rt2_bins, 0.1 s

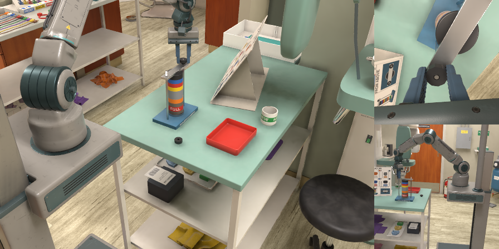R 628 -42 222, 0 0 -100, -57 82 0, 27. Base. Camera -455 -750 820, 69 44 -57, 54 -84 0

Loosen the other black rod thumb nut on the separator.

0 128 128 128 128 128 171 214 128 128 128
